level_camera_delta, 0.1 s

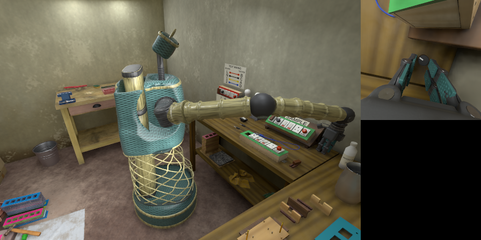R 811 678 928, -7 99 13, 89 0 45, 31. Base. Camera 1444, -2 44 90, 100 4 0

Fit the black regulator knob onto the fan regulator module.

R499501501498500499500
